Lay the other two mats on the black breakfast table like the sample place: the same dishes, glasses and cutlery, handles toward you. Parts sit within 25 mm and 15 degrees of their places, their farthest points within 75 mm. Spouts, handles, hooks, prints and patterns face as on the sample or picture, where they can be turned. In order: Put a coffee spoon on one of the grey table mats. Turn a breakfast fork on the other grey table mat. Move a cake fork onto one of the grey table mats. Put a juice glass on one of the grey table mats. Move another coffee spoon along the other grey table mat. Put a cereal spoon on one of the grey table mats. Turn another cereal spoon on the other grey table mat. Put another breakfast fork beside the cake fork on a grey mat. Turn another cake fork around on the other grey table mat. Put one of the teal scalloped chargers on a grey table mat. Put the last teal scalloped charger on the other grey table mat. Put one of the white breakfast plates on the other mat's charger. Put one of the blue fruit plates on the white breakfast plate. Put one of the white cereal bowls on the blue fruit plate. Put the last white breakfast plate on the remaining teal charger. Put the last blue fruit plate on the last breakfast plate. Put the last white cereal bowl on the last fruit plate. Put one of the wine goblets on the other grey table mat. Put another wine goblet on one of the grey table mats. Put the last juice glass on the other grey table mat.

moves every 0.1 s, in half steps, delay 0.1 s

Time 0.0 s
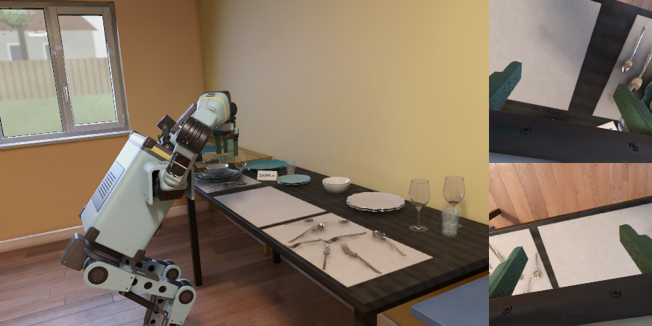C511 R479570628499600499456500590110e460538558 L480586719500600500456500590110e425552768

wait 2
R500502500 L500502500
Re501492497 Le499494503
Re501486494 Le498488504
Re501482494 Le497486502
Re501482494 L500504500e498486504
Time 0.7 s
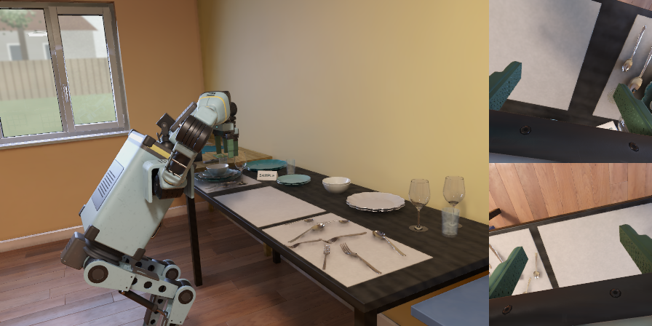C511 R479570628499600499456500590110e460537557 L480586719500600500456500590110e425551768

Re501478494 Le498484504
Re503474493 Le498482504
R500502500e503472493 Le498480504
Re503472493 Le498478504
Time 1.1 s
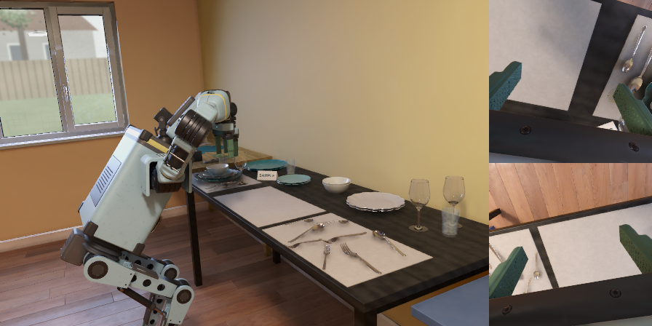C511 R478570628499600499456500590110e460532556 L480586719500600500456500590110e424547769

Re503472493 L501502502e498478504
Re504470495 Le498478504
Re504470495 Le497476502
Re502470496 Le498476501
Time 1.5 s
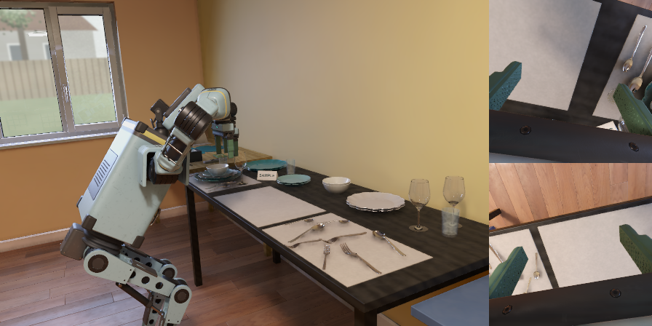C511 R478570628499600499456500590110e461525554 L480586719500600500456500590110e423542770

Re502472496 Le498478501
Re502472496 Le498480501
R500498500e503472498 Le501480502
Re505472497 Le500478500
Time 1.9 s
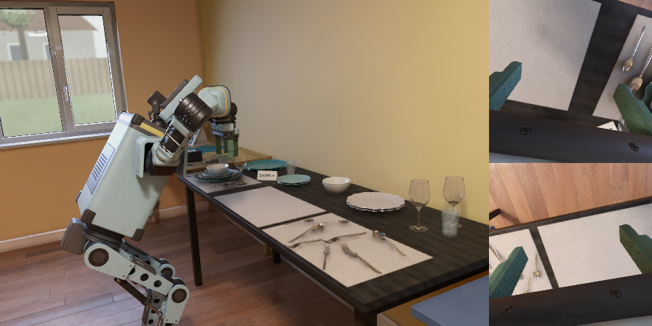C511 R478570628499600499456500590110e461519554 L480586719500600500456500590110e423537770

Re503472498 L502500499e500480500
Re503476498 Le500484500
Re502482499 L500498500e500486500
R500498500e502486499 Le498488501
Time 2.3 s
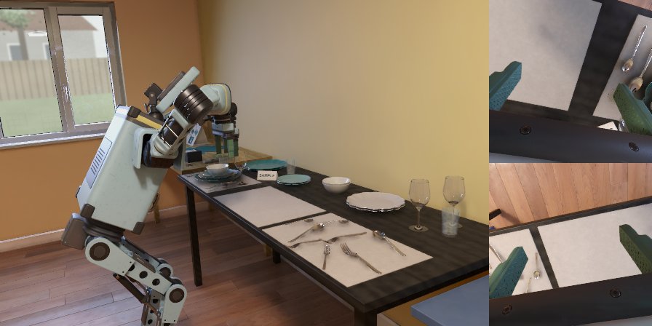C511 R479570628499600499456500590110e462513553 L481586719500600500456500590110e423533770

Re502488499
hold
hold
hold
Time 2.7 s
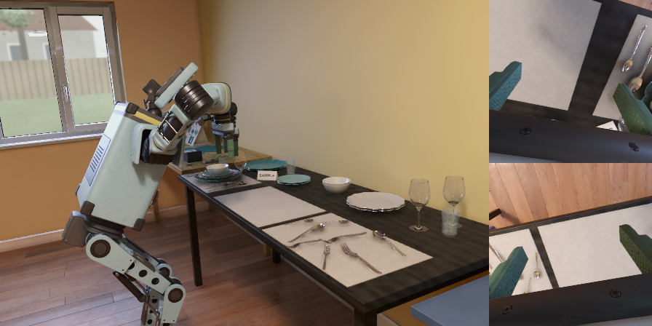C511 R479570628499600499456500590110e463510553 L480586719500600500456500590110e423531771

hold
hold
R502498499
R504498495502502499500
R507500493502504499500
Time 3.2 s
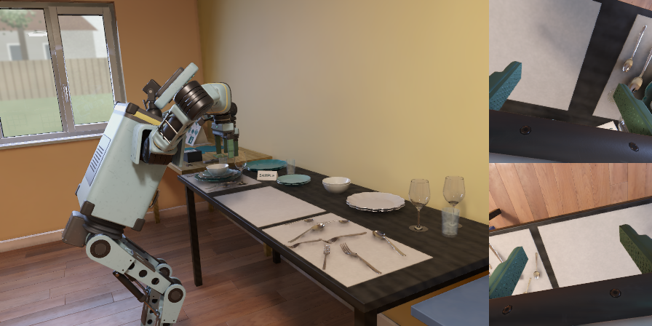C511 R479570628499600499456500590110e462510553 L480586719500600500456500590110e423531771

R509500489503508501500e492504489
R513500484504510499500e487506485
R516500481504512499500e488514479
R518502477504514499500e488520476
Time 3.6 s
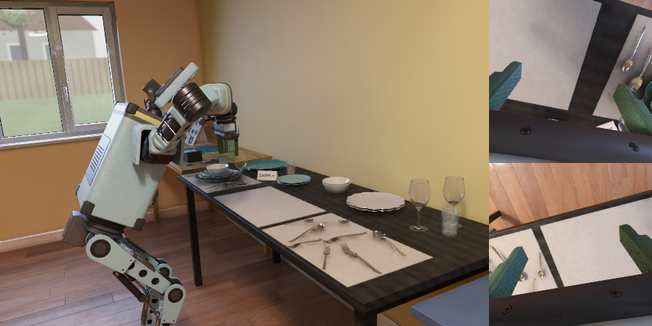C511 R481570625500600502461498592110e461512550 L481586719500600500456500590110e423531771

R521504474506516498500e485524474
R521506471507516500500e484528470
R523508470507516500500e484532470
R523512470508518502500e487538470
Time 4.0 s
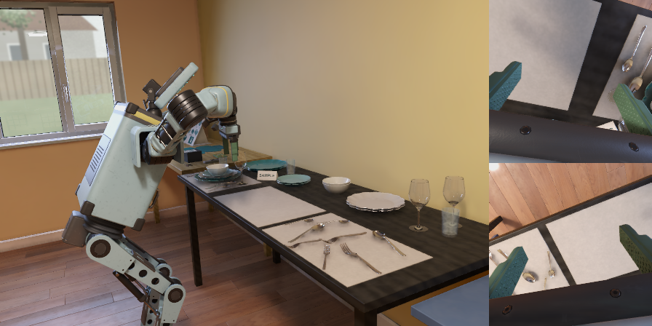C511 R485571620500600506472494596110e458518544 L480586719500600500456500590110e423531771

R521516471508518502500e488544469
R522518472511518502500e488546472
R522524475509518503500e492550474
R520528479511516505500e497556478
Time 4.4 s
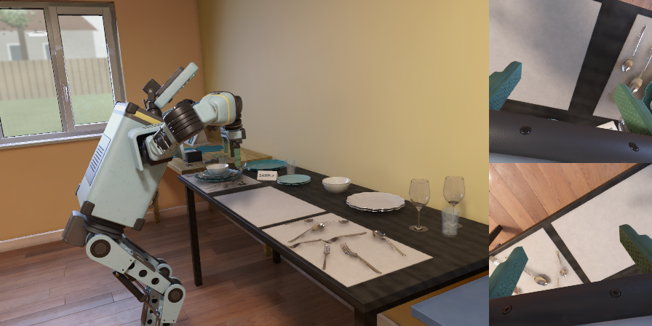C511 R490574613500599514485486598110e455527538 L480586719500600500456500590110e423531771

R519532485511514505500e499558481
R517536493509512506500e508562487
R514540500510510508500e513562494
R515540507508508509500e515558497
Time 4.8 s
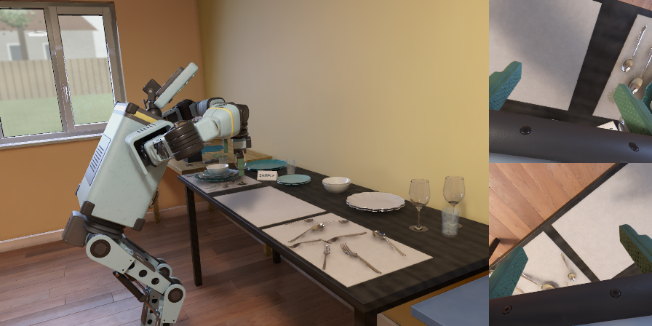C511 R494582610498598522496478598110e456541534 L480586719500600500456500590110e423531771

R513540515507504507500e525560505
R512542524506502508500
R512540531505500507500e534554518 Le499498498
R508542536502498506500e536544521
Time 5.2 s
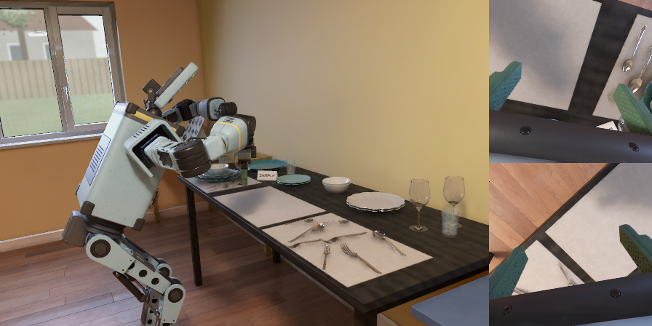C511 R497590614493596528502472596110e461554535 L480586719500600500456500590110e423531771

R508536543502496503500e539538529
R505534545499494503500e541538535
R503530547497492502500e543530538
R503528549496490501500e545518540
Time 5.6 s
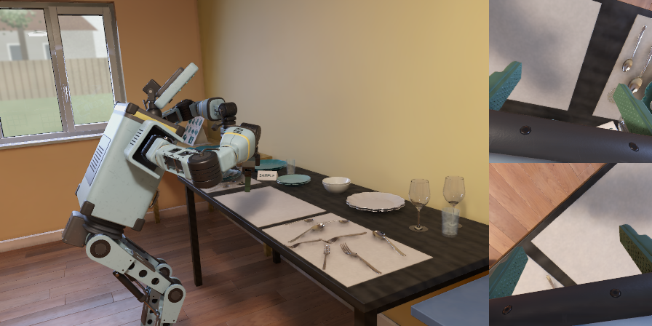C511 R498599623488595528499472596110e469564541 L480586719500600500456500590110e423531770

R503526549494488499500e545514544
R502520545492490498500e542506544
R502518542491490497500e540500543
R503514539491490494500e536496541
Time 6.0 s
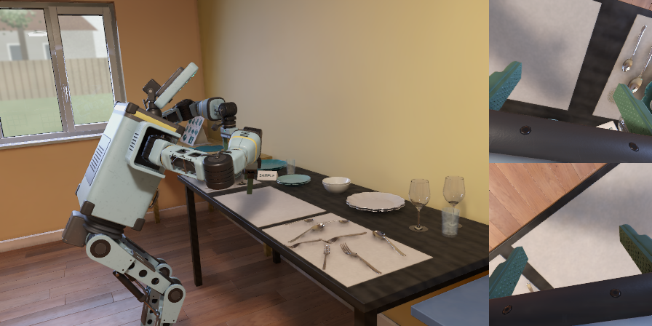C511 R499605634486597522492477597110e479567550 L480586719500600500456500590110e423531770

R502512535490490492500e533490540
R502510530487490492500e531486537
R504508527489492491500e527482535
R506508523490492492500e523486533
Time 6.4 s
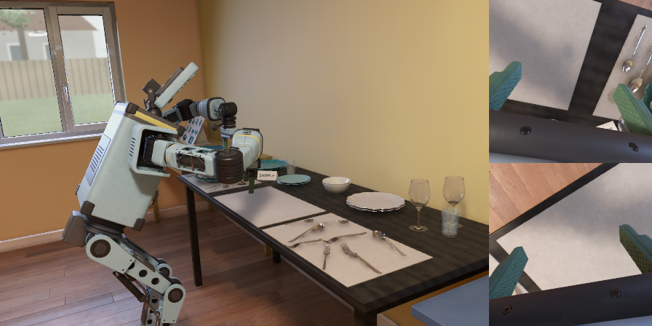C511 R500607641490599513483486597110e487565560 L480586719500600500456500590110e423531770

R505506518490492492500e520486532
R506504515490494492500e518484529
R505502514493496493500e513484522
R504500509494496495500e510488518
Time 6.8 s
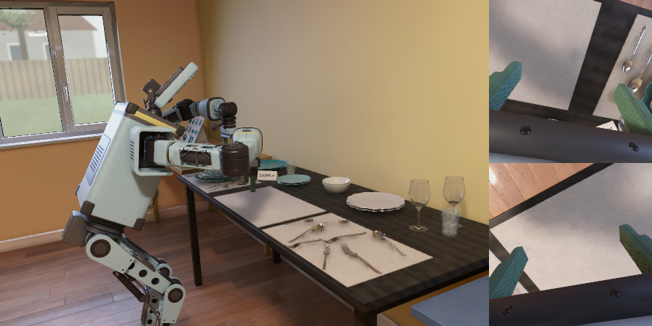C511 R501609646496600504477495597110e491561567 L481586719500600500456500590110e423531770

R505500507495498496500e509490516
R503502505496498498500e506492508
R501500502498498497500
hold
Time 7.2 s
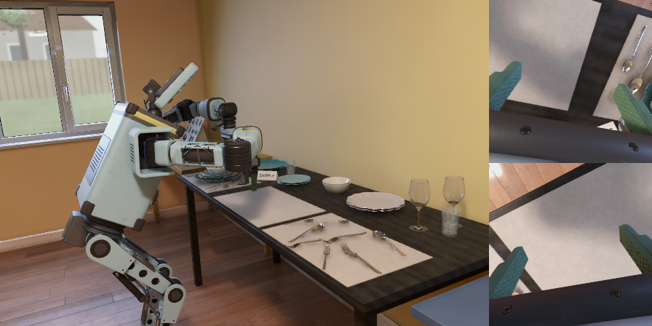C511 R502609648499600500475500597110e493559570 L480586719500600500456500590110e423531770

hold
hold
R526506502501510502460 L509514496500498500460
R553512502501522502460 L522532490500498500460
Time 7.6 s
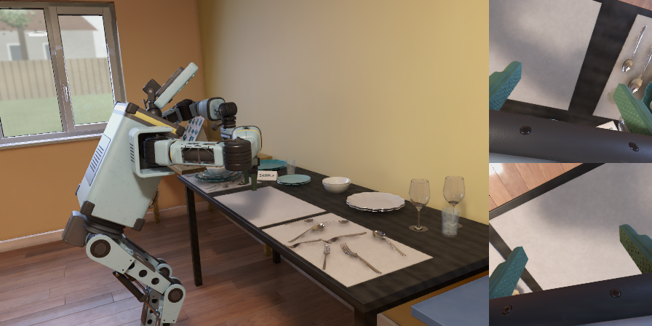C511 R502609647500600500474500597110e493559570 L480586719500600500456500590110e423531770

R578520504500530500460 L533548484500496500460
R598524505500538500460 L541556481500494500460
R606526505500542500460 L544564479500496500460
R610526504500544500500 L547570477500496500466
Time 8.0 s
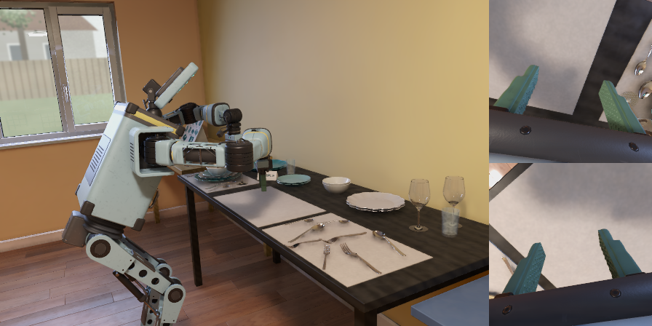C511 R518613648499600500496500600057e495561574 L487595716499600500453500588066e428536766

R613526505500544500500e518504553 L547572477499494498500
R611526506501544497500e518500558 L546570478501494497500
R607526506501542497500e517506566 L537568484502496499500
R600524504499538498500 L527566486500498500500
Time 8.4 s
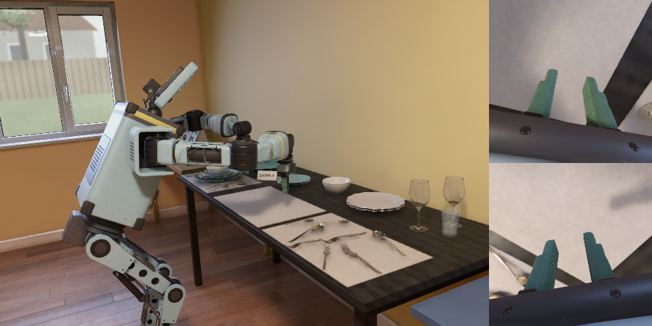C511 R544619650499600500533500594032e499563589 L498613711500600500449500586032e437548755

R583518503499532498500 L517552493499498498500
R560516502499524498500 L506544498
R533506502501512497500 L502522499
R511502502502504499500
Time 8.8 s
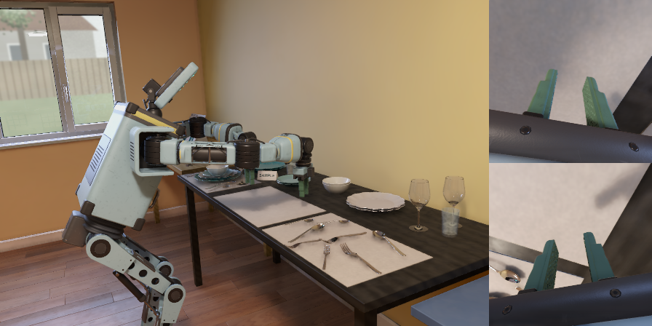C511 R559623651499600500552501586032e501564601 L501623709500600500448500586032e439553752

hold
hold
hold
B504499494
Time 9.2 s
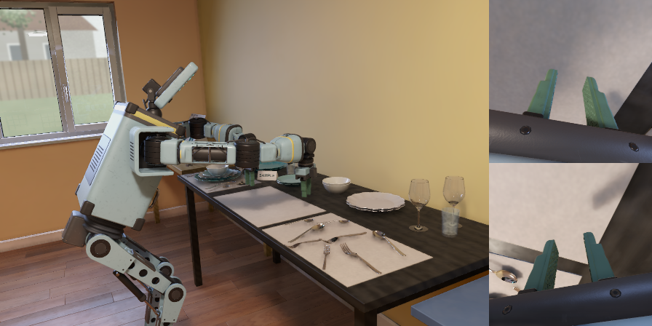C511 R561623651499600500553500585032e501564602 L501624709500600500448500586032e439554752

B512496482
B521493469
B529490458
R504502499500500500500 B536487448
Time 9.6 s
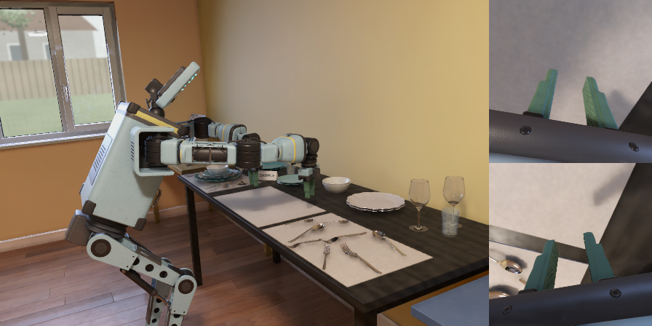C511 R565623642500600500557500582032e503564597 L508624703500600500453500588032e448554749

R502500499 B541485439
B545483432
B548482428
B549481426
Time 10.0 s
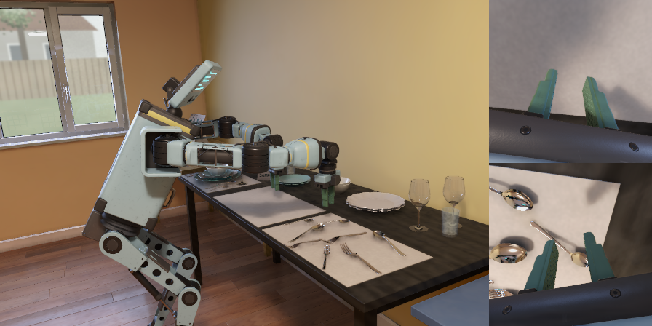C511 R578623609500600500571500570032e509564575 L534624679500600500470500595032e483554736

B549481425
B548481427
B546482431
B542484437
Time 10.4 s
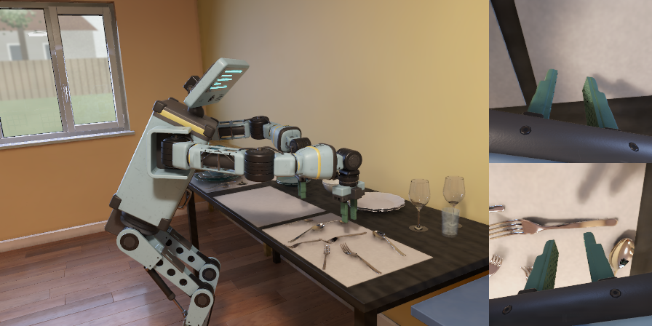C511 R586623559500600501587500550032e510564541 L561624638500600500495500600032e530554702

B537487445
B530489455
B523492465
B515495477
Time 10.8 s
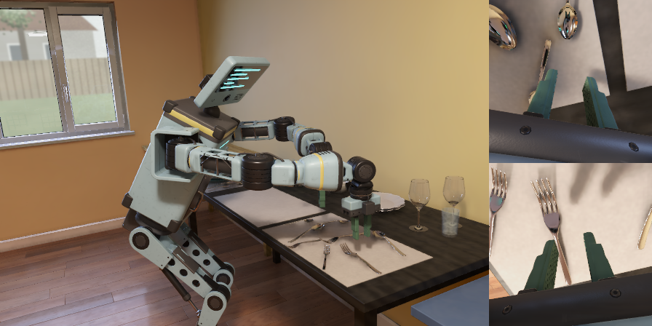C511 R585623530500600501593500536032e508564527 L572624612500600500509500600032e547554684

B506498490
hold
hold
hold
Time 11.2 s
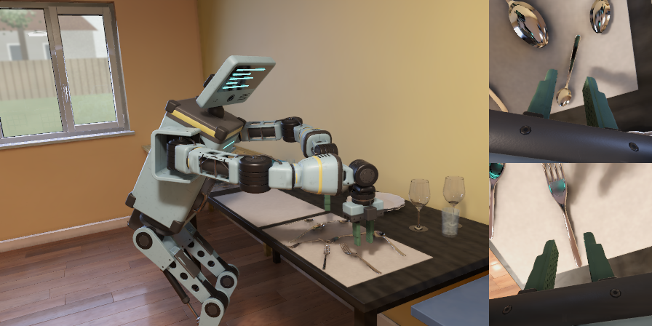C511 R584623522500600501595500533032e506564522 L574624605500600500514500599032e552554677

hold
hold
L500500500
hold
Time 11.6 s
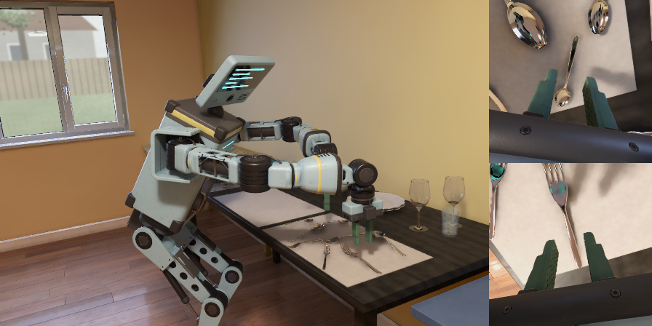C511 R584623522500600501595500533032e506564522 L574624605500600500514500599032e552554678

hold
R503522491500496500500 L510524500
R505544482499494498500 L517546500
R505556487498494501500 L513556501
R503552493 L507552500
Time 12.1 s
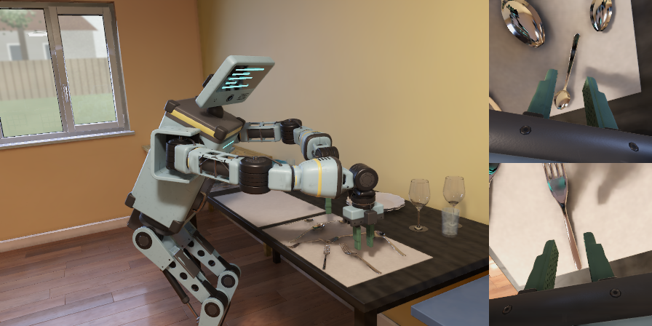C511 R584628520500600500594500535032e507566523 L575629605500600500514500599032e552557677

R500542500 L503542501
R500530500 L500530500
R500516500 L499516498
hold
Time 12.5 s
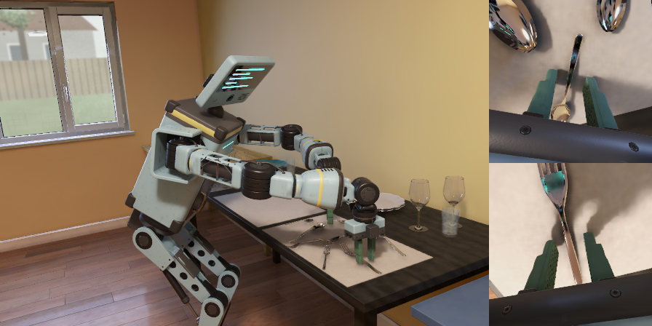C511 R584638519499600500593501536032e508571526 L576639605500600500514500599032e551563675

hold
R500500500499500498468 L498500501502498499468
hold
L500500500500500500500
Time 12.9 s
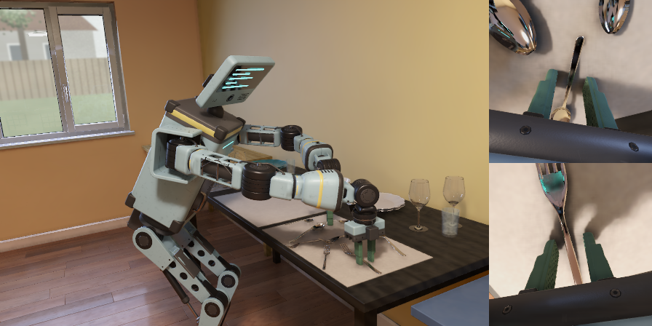C511 R584638520500600500593500536024e508571526 L576639605500600500513500599025e551563675

hold
hold
hold
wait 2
R500478500 L500490500
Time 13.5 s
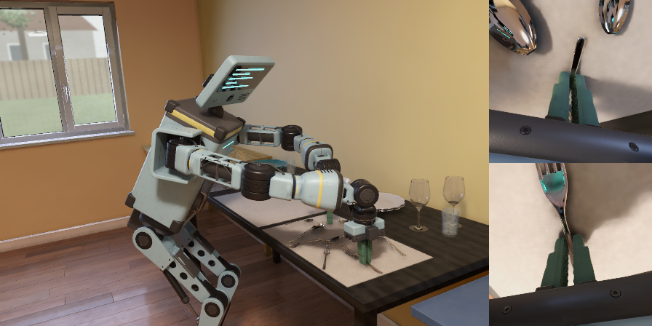C511 R584638520500600500593500536008e508571525 L576639605500600500513500599005e551563675

R497458507501504502500 L500480500
R481448533503518501500 L499470503
R462454561503534501500 L497468507
R449466581503548501500 L494466519
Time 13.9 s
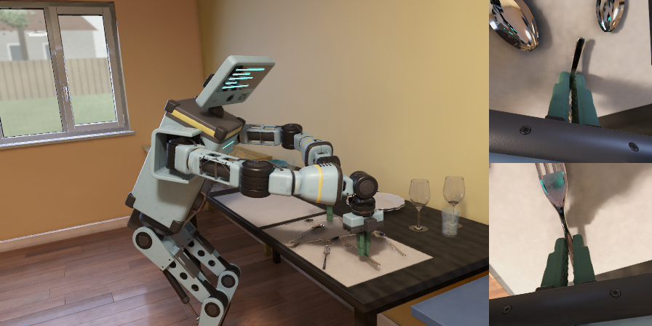C511 R583631522500600500595500530008e506568522 L576635605500600500513500599005e551561676

R441484597501556502500 L490466534
R436494608501560502500 L488474550
R433496610504562502500 L483486560
R431494611504564502500 L481494567
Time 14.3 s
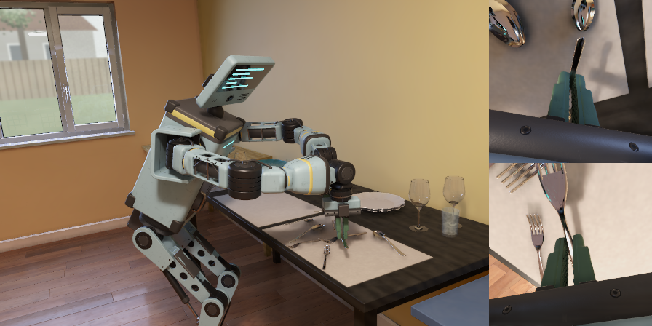C511 R570626542500600499600499491008e498567514 L574628612500600500513500599005e554556685

R433494610502564503500 L480496570
R433496610502564503500e510504508 L480498570e499482569
R434496612504564502500 L482498569
R433496610503562501500 L481496567
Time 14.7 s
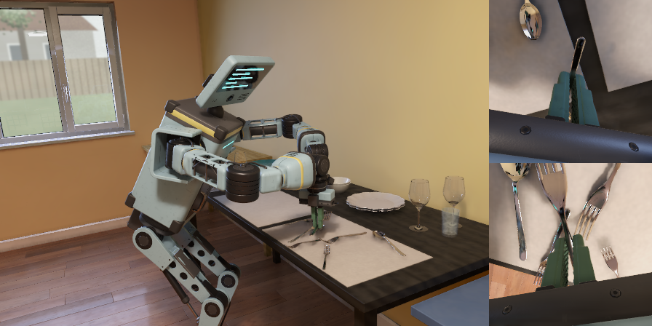C511 R555625566500600500584500445008e497568514 L570627627500600500513500599005e555552701

R433498607501562502500 L481496567
R445516589502552503500 L482496569
R461542566502538503500 L482498566
R478552535501522502500 L484498557
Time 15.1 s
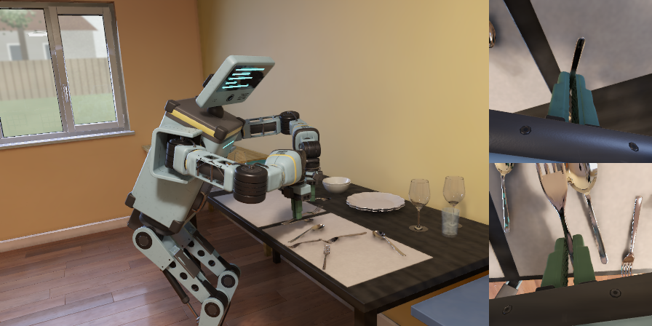C511 R542625588500600500553500415008e503572520 L566626642500600500513500599005e553550716

R492546513500508500500 L485498549
R499534503 L489498540
R500526500500500500514 L491498533
R502514499 L495498521
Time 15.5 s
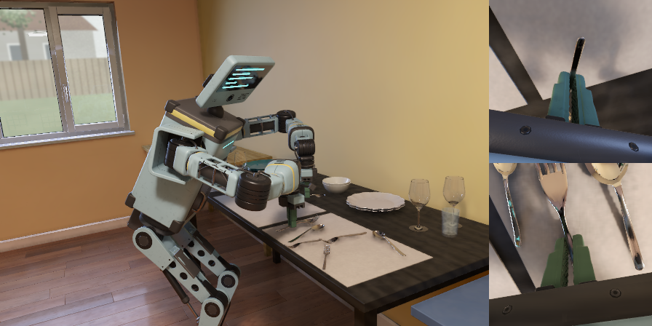C511 R539635593500600500544501410008e504578523 L562626653500600500513500599005e550550727

hold
hold
hold
hold
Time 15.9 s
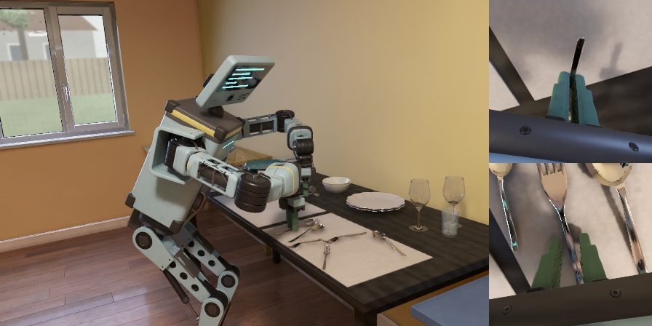C511 R539637592500600501544501410022e503579523 L562626656500600500513500599005e550550730

R499482498 L485500489500494500500e503492491
R501464494499498498510e503474493 L470500474500488500500
R508452470499490498500 L454498461500484500500
R516450443500478500500 L444496454500480500500
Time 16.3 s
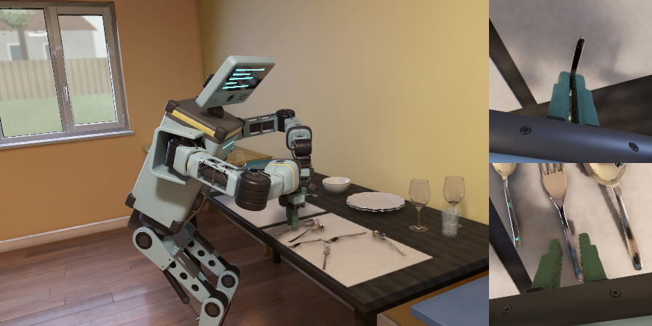C511 R539633592500600500544500410022e504576522 L558626653500600500508500600005e550549727

R524466415500466500500 L436498447500476500500
R530484396499460498500 L431496443498474501500
R532494388499456498500 L430496441498472501500
R532494388499454498500 L431498443500472500500e509498428
